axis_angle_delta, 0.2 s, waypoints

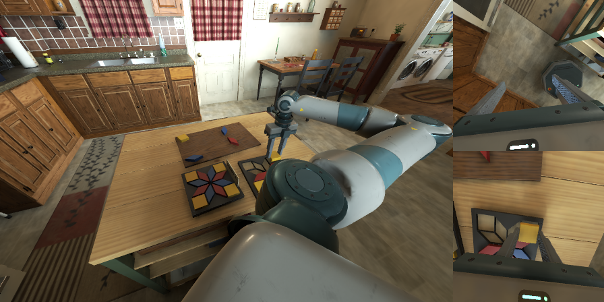R 182 -657 56, 0 0 -100, -65 -76 0, 50. L 377 438 259, 0 0 -100, 0 -100 0, 128. Base. Head -59 41. Camera 95 -72 545, 39 -64 -66, -85 -52 0

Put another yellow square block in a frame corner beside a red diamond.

right position: 0.1 -0.1 -1.1; rotation: 0.23 -0.54 0.81 0.4; gripper: 4.0
left position: 0.0 0.0 0.0
base: 0.0 0.0 0.0
